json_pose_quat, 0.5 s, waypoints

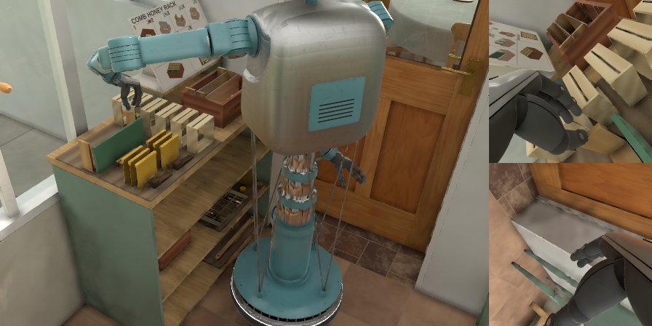R 60 -292 609, -85 -6 -52, 23 -93 -27, 96, tips 15 -12 123, 21 106 124, 4 106 125. L 371 497 951, 1 1 -100, -59 81 0, 19, tips 15 -30 124, 24 -64 125, 6 -64 125. Base. Camera -1209 752 1822, 74 -33 -58, -39 -92 3
{"right": {"position": [0.060, -0.292, 0.609], "rotation": [0.062, -0.855, -0.171, 0.485], "gripper": 0.096, "thumb": [0.015, -0.012, 0.123], "index": [0.021, 0.106, 0.124], "middle": [0.004, 0.106, 0.125]}, "left": {"position": [0.371, 0.497, 0.951], "rotation": [0.004, -0.310, 0.951, 0.001], "gripper": 0.019, "thumb": [0.015, -0.030, 0.124], "index": [0.024, -0.064, 0.125], "middle": [0.006, -0.064, 0.125]}, "base": [0.000, 0.000, 0.000]}

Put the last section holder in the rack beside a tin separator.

{"left": {"position": [0.367, 0.506, 0.949], "rotation": [0.003, -0.311, 0.950, 0.002], "gripper": 0.020}}
